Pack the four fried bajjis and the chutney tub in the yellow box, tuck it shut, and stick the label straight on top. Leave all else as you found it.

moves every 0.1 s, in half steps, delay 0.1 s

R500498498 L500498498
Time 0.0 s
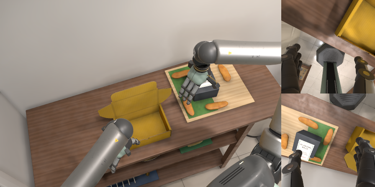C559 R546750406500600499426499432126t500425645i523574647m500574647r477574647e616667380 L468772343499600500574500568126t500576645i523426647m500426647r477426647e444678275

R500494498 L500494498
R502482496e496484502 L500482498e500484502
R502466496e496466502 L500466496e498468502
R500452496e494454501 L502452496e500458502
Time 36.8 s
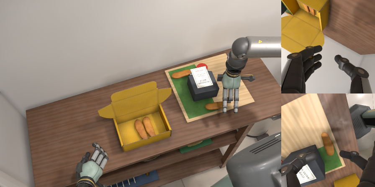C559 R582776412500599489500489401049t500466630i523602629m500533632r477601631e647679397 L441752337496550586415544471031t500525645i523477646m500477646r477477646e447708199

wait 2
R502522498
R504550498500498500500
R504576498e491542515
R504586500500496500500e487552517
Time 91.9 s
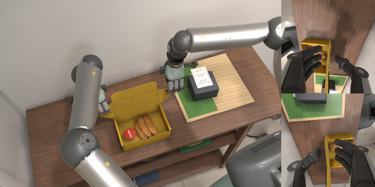C559 R517747409492600497532500405030t500475645i523523647m500523647r477523647e596660395 L446748386509600503467500594031t500525645i523477646m500477646r477477646e455666310

Rt500501500r500499499
hold
hold
hold
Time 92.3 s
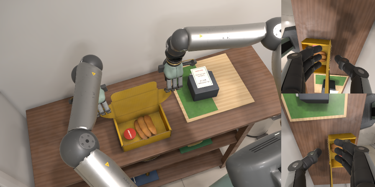C559 R517747410492600498532500405030t500475645i523523646m500523646r477523647e595660395 L446747386508600503467500594031t500525645i523477646m500477646r477477646e454666310

R500500500 L500500498
R500500500 L500500496
hold
L502500496
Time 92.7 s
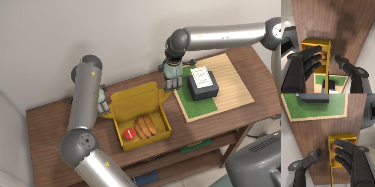C559 R516747411492600498532500405030t500475645i523523646m500523646r477522646e595660395 L446748386509600503467500594031t500525645i523477646m500477646r477477646e454666310

hold
hold
R499512494t500504499i500498500m500497500r500498500 L498510500t500497500i500502501m500502501r500502501
R495526490t500506499i500496500m500495500r500496500 L494522501500498502500t500495500i500504501m500504501r500504501
R495534492t500506500 L496530500t500495500i500505500m500505500r500505500
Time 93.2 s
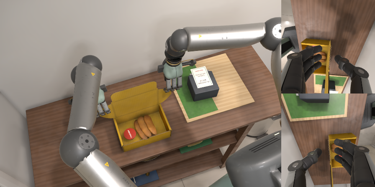C559 R516748410492600498532500405029t500476645i523523646m500523646r477522646e594661395 L446749386509600503467500594030t500525645i523477646m500477646r477477646e454667310

R498534496i500496500m500495500r500496500 L502530500t500495500i500506500m500506500r500506500
R500532496t500504500i500496500m500495500r500496500 L504528498t500495500i500506500m500506500r500506500
R500526496t500505500i500496500m500495500r500496500 L504522498t500495500i500506500m500506500r500506500
R500514496t500505500i500496500m500495500r500496500 L504512498t500495500i500506500m500506500r500506500
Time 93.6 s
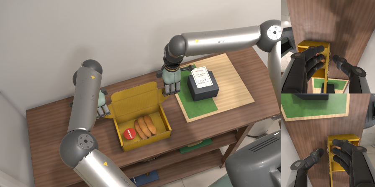C559 R515756410492600498532500405017t500482645i523518646m500517647r477518646e593665397 L445756386508600503466500594018t500519645i523483647m500483647r477483647e453670311

Rt500505500i500496500m500495500r500496500 Lt500495500i500506500m500506500r500506500
R502498498t500505500i500496500m500495500r500496500 Lt500495500i500506500m500506500r500506500
Rt500505500i500496500m500495500r500496500 Lt500495500i500506500m500506500r500506500
Rt500505500i500496500m500495500r500496500 Lt500495500i500506500m500506500r500506500
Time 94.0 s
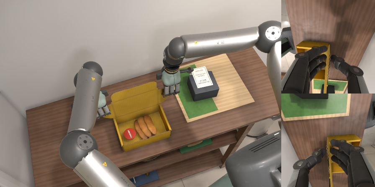C559 R515758409492600498532500405006t500487645i523514646m500511647r477513646e593666397 L445757386508600503466500594006t500514645i523490647m500490647r477490647e452671311

Rt500505500i500496500m500495500r500496500 Lt500495500
Rt500501500i500496500m500499500r500496500 Lt500498499i500501499m500502499r500502499
Ri500496500r500496500 Lt500495497i500502498m500503498r500503498
Rt500499499i500496500m500500499r500498500 Lt500492495i500503497m500504497r500505497
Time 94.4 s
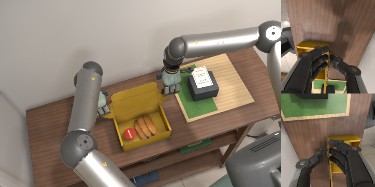C559 R515758409492600498532500405000t500490645i523509646m500508647r477509647e593666397 L445757386508600503466500594000t500511646i523494647m500494648r477493648e452671311

Ri500496500r500501500 Lt500491496
Rt500505498i500500499m500497499r500499499 Li500504499m500505498
Rt500509497i500500499m500495499r500497499
Rt500510497i500499499r500496499 L504494498
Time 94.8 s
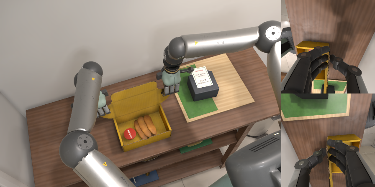C559 R515758409492600497532500405001t500489645i523507647m500508647r477508647e593666397 L445757386508600503466500594000t500510645i523494646m500494646r477494647e452671311

R504498498t500508497
Ri500497499m500495498r500496498 L504494498
hold
Ri500496498m500494497
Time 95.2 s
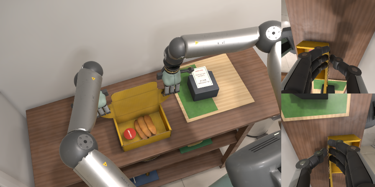C559 R515758409492600497532500405000t500491645i523508646m500508647r477508647e593666397 L445757386508600503466500594000t500511645i523495646m500494647r477494647e452671311

Rt500508497
R502496496498506500500 L502498496500494498500
R501496492494520501500 L505500490496480496500
R503498488492534499500i500497499 L507500485491468495500
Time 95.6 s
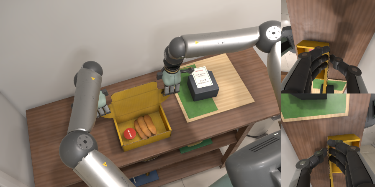C559 R515758409492600497529499404000t500491645i523507646m500507647r477508646e593666398 L445757386508600503462501593000t500511645i523495646m500494647r477494647e452671311

R505500484490544499500 L511500483491458495500e503506506
R502498478488550499500 L514498481489450493500e502500500
R500498474486556501500 L518496480489444491500i500501499r500506497e500498498
R496498474484560503500i500499500r500493498 L522496482491440489500e491502491
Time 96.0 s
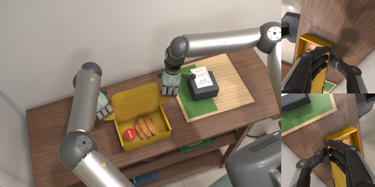C559 R516758405491599492495491401000t500491645i523506646m500507647r477509647e595669399 L447757383513599499434509575000t500511645i523496646m500494647r477493647e452671310

R494498472482564506500 L525498484491436487500e485508485
R490498473485566507500 L527498486493434485500e478512480
R486498473485568509500 L529498487493432485500e471518472
R484498475487566511500 L529498491495434484500e467526467
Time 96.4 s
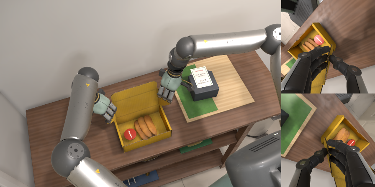C559 R514758400481597487450479416000t500491645i523507646m500507647r477507647e600675402 L452757380523597501409521535000t500511645i523495646m500494647r477494646e448672305

R482498480489562511500i500497498r500496498 L528498496499436484500e465532463
R482498482491558513500 L526498496501442486500i500504499r500503499
R482500484495554512500e514514505 L524498498503446488500
R484500483499548510500e502506502 L522500498505452491500
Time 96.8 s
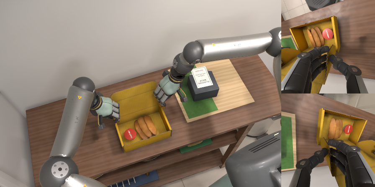C559 R510758396468594492420469449000t500491645i523509646m500507647r477507646e606681405 L458757379530595513405531491000t500511645i523494647m500494647r477495646e440678296

R486500483503540508500 L522500496508460495500
R491502485505528506500 L517502492508470499500i500505498
R499504486509514505500 L511504489510486501500
R505508484514504505500i500494498r500498499 L509508483514498505500
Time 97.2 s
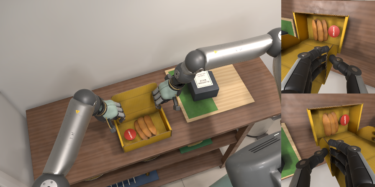C559 R507758394463593503411465471000t500491645i523509646m500508647r477506646e606681405 L461758379527593526412534468000t500510645i523494647m500494647r477495646e434683287

R510514475521500506500 L512512475521500508500
R513520467529500509500 L513520467529500509500
R515528463535500511500 L515526463533500511500
R513536463537498513500 L515532463535500513500
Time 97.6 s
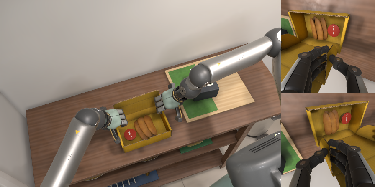C559 R509762388458588520413466466000t500491645i523509646m500508647r477507646e605682405 L463761374521588542410534473000t500510645i523494647m500494647r477495646e429688274

R511540465537498513500 L515538467537502513500
R511544467539496511500e414500484 L513542469539504513500
R511546471539492509500e390480466 L509544471537506515500m500506497r500501500
R512546477539490507500t500507497i500493497m500493497e375476451 L506542475534510517500
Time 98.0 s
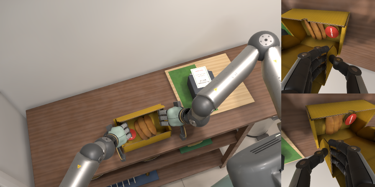C559 R511770382449575542416469455000t500492645i523510647m500508647r477506646e593682403 L465769367513575565406531484000t500510644i523493647m500494647r477496646e426698255

R511544483536492503500e362490436 L504538482530510517500
R509540487532492501500e358500418 L505534486526508516500
R507534489526492502500e367500404 L503528490521506514500i500507497
R505524493520494500500e391492403 L503518494517504511500
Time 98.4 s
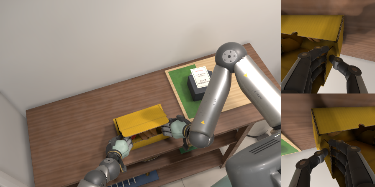C559 R513778379444562556420479444000t500492644i523510647m500508647r477506646e564679389 L465777363509562578402521495000t500510644i523493647m500494647r477495646e427707242

Re449488446
R504496504498500496500 L504492504496504498500
R505480512483500491500m500492497r500500501e599452569 L503474510482504496500
R503468516477496488500 L501464512473504494500
